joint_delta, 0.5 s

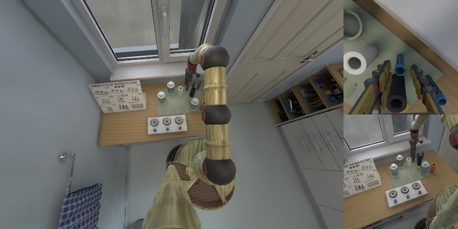R joints -15 69 -14 83 0 41 -44, 738 183 139, 0 0 -100, 85 -52 1, 38. Torso joints 398. Camera 36 206 1062, 35 7 -93, 20 -98 0

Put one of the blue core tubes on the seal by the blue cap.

R501522510484503486497469
